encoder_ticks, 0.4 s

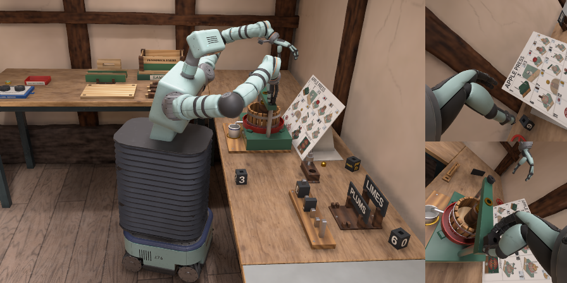R joints 116 62 -64 103 137 -79 18, 491 -34 1042, 0 1 -100, 24 97 1, 29, tips 14 17 104, 18 57 105, 3 59 105. L joints 62 114 -18 108 123 -60 32, 537 360 1112, 33 -9 -94, -91 24 -34, 71, tips 13 3 105, 18 -81 105, 3 -81 105. Torso joints 123. Base. Camera 561 -1702 1689, -17 87 -47, 98 21 3
3364,2757,1322,3225,3610,1150,2248,29,14,17,104,18,57,105,3,59,105,2753,3348,1839,3273,3444,1361,2413,71,13,3,105,18,-81,105,3,-81,105,123,0,0,2048

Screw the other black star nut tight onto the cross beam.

3366,2755,1322,3221,3612,1147,2247,34,14,13,105,18,60,105,3,62,106,2753,3349,1839,3273,3445,1361,2412,72,13,3,104,18,-81,105,3,-81,105,123,0,0,2048
